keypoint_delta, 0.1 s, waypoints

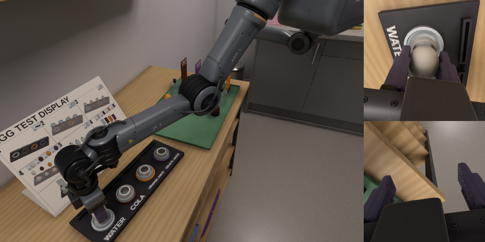R 254 588 1273, 0 100 0, 81 0 58, 94. L -266 609 354, -1 100 0, -65 0 76, 41. Base. Camera 680, -3 63 78, 100 4 0

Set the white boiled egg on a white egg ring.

R500500500 L500507500504499496498499502 B500500500
